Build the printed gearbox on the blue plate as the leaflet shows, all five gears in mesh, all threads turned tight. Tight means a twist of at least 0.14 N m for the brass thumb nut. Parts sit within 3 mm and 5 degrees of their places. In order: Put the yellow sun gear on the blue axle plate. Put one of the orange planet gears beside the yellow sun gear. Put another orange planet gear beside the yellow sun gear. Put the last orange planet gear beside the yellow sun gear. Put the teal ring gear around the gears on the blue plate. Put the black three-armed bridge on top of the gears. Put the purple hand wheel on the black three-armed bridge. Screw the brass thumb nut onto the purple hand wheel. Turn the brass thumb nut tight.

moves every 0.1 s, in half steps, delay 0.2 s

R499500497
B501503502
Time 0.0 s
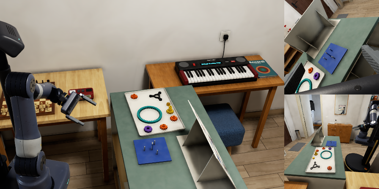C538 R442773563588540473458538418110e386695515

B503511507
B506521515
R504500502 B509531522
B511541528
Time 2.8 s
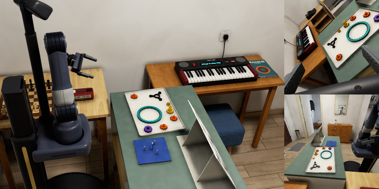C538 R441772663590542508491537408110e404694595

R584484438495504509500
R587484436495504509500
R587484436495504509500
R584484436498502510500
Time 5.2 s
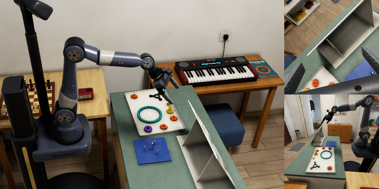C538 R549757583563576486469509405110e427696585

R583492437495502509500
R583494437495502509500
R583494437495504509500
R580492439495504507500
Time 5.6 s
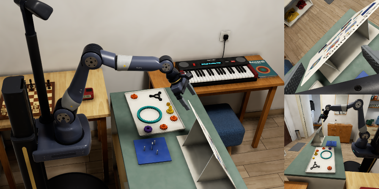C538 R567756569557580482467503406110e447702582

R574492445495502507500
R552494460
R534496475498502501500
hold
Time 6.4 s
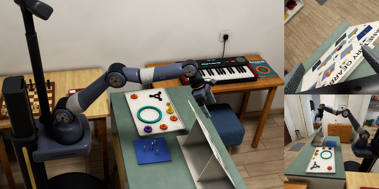C538 R587754555551583478464497407110e475723576

hold
R497496500
hold
R497496500
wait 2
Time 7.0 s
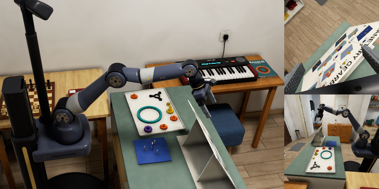C538 R587754555551583478464497407110e475723576

hold
R491494508500498500460
R486490517498498501460
R477484535498496501460
R470484551501494502460
R461480566501490502460
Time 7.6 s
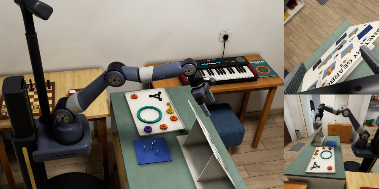C538 R586753556551583478465497407100e474722577

R456482572501490504462
R457486574501490504500
R457490574503490503500
R459496570501490502500
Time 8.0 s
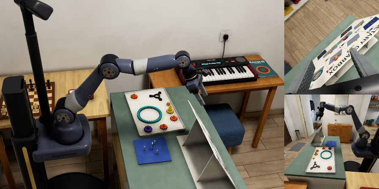C538 R577749572551584482471496404060e463712584

R460500571500490503500
R462506570501490504500
R465510568501490504500
R467516566503490503500
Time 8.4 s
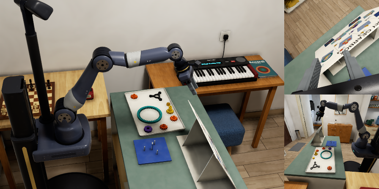C538 R569749588550585486479496402044e456707588

R470520564503490503500
R471526563501490504500
R473530564500488503500
R474536563501488502500
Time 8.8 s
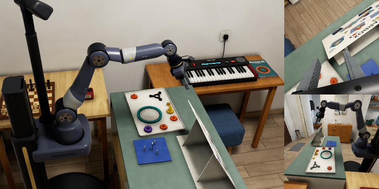C538 R563753602549587490486497401044e451705592

R474540560503490503500
R477546557501490504500
R479550559501490504500
R480556558503490503500
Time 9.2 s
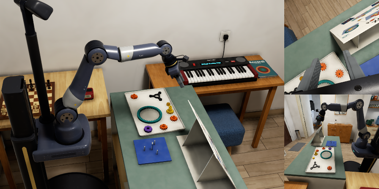C538 R558761614548587494493497400044e449704595

R483560555501490502500
R485566554500490503500
R485570554501490504500
R488574551503490503500
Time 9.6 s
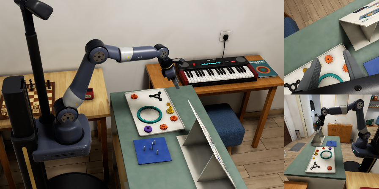C538 R554775629546589498502497400044e451706600

R488580551501490502500
R491586549501490502500
R493588548503488503500
R494594546503488503500
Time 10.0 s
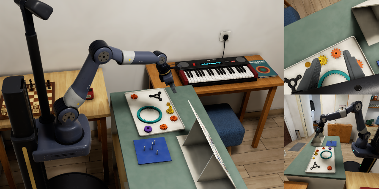C538 R552789639544590502508498400044e454709605

R496598545500490503500
R498592538500492503500
R498578533501492502500
R499554521503494500500
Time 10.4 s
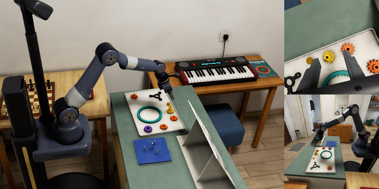C538 R552813651541591506517498402044e464720614

R499534511
R498512504
R497502500
hold
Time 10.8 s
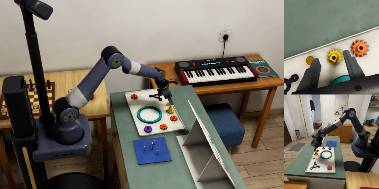C538 R552823655541591508520499402044e467724616

hold
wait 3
R499498496
hold
hold
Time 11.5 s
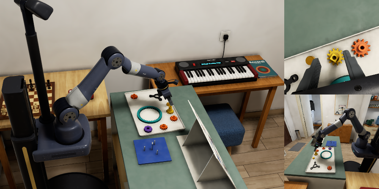C538 R552824655541591508521500402044e467724616

hold
R499502498500500500489
R499510498
R499520498
R500530497
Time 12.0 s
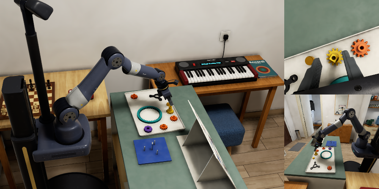C538 R552825655541591508520499402033e467724617

R500536497
R502538499
R499536498
R499532498
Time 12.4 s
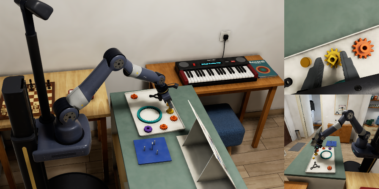C538 R552832655541591508521499402033e469727618

R499524498
R502512499
R500504497
hold
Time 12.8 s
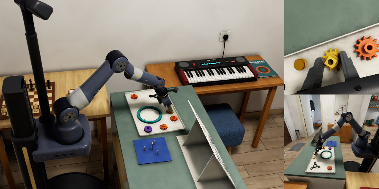C538 R553838655541591508520499402033e472731619

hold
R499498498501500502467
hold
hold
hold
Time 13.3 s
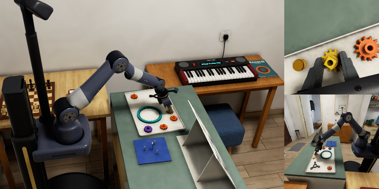C538 R553839655540591508521500402023e473732619

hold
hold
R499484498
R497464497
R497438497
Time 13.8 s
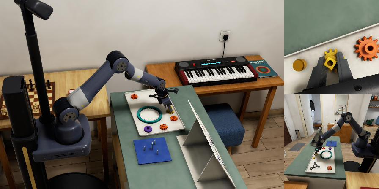C538 R553839655540591508521500402021e473732619

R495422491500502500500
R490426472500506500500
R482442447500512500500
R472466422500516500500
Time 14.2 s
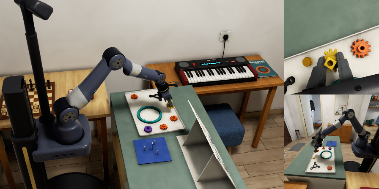C538 R552825654540591508519500402022e468726617

R466482406500520500500
R463490396500522500500
R463492396500524500500
R463492396499524498500
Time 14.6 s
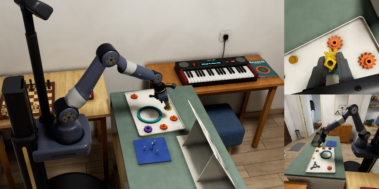C538 R546819637541591503507501400021e462716608

R463494398497522500500
R463494398498522501500
R464492397500524500500
R463492396500524500500
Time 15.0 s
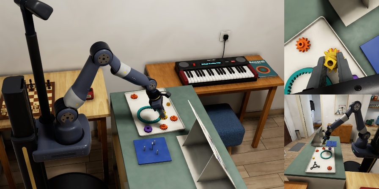C538 R538818614541591496489500401021e455708599

R462492397500522500500
R463492396500524500500
R463494398498524501500
R466498406498520501500
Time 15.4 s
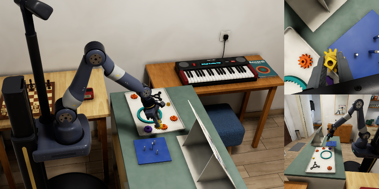C538 R529816589540591488470501405021e447703588

R471504418500518500500
R480514444500512500500
R489522470497506500500
R494516489
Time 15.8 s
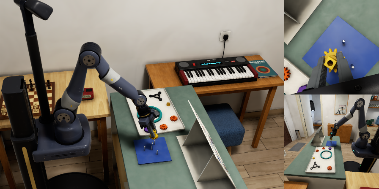C538 R523817572538591483458501409021e445701583

R499506498500502500500
R500500500
hold
hold
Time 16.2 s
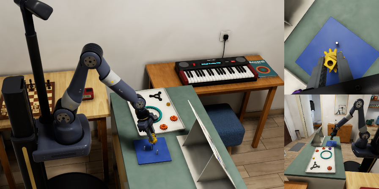C538 R522820571538591482457500410021e446702582

hold
hold
R500500500
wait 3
R498502501
R497506503
R497508503
R498510501
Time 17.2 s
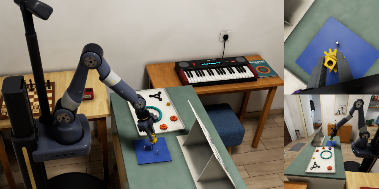C538 R522820572538591482457500410021e447702583

R500510500
R499510498
R499508498
R499510498
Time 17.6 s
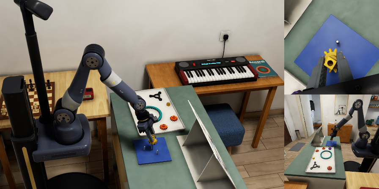C538 R522823572538591482457500410021e449703583

R500510500
R497510500
R497510500
R499510498
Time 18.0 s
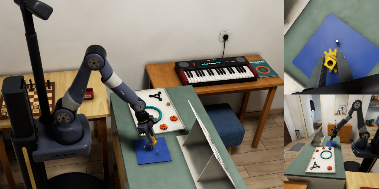C538 R522825572538591482457500410021e450704583

R500510500
R500510500
R499510498
R499508498
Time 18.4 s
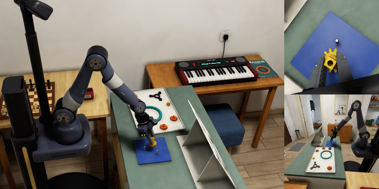C538 R522828572538591482457500410021e452705583

R497510500
R498510501
R500510500
R499510498
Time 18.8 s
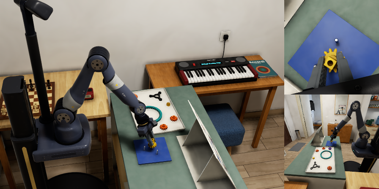C538 R522830572538591482457500410021e454706583

R499510498
R497510500
R498508501
R500510500
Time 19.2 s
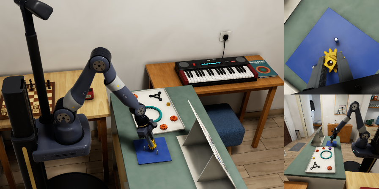C538 R522832572538591482457500410021e456707583

R499510498
R497510500
R497508500
R497510500
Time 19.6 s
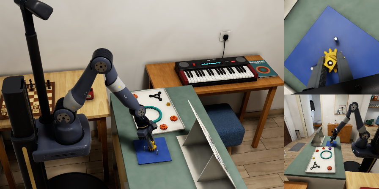C538 R522834572538591482457500410021e458709583

R497510500
R497510500
R497510500
R497510500
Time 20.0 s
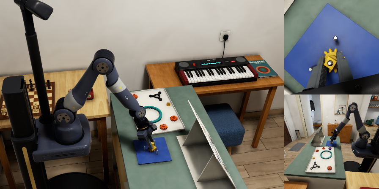C538 R522837572538591482457500410021e460710583

R497508500
R499498498
hold
hold
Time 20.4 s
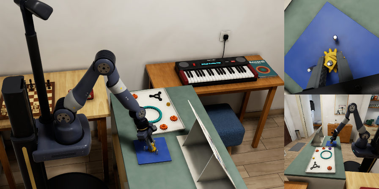C538 R522838572538591482457500410021e461710583

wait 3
R498500501500500500510
R498500501500500500506
hold
R499498498
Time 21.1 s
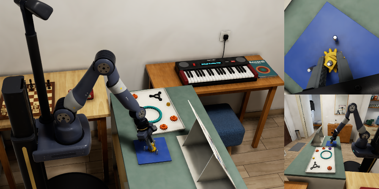C538 R522838572538591482457500410022e461710583

hold
hold
R499486498
R499468498
R500444500
